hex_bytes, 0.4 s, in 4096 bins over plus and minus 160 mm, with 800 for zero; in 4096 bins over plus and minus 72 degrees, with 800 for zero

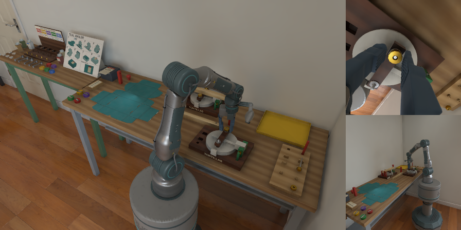R 287 884 985, 5 100 -1, 96 -5 -26, 33. Base. Camera 987, -1 62 78, 100 2 0

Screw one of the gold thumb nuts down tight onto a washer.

8967BA7FE80484C268A0D800800800
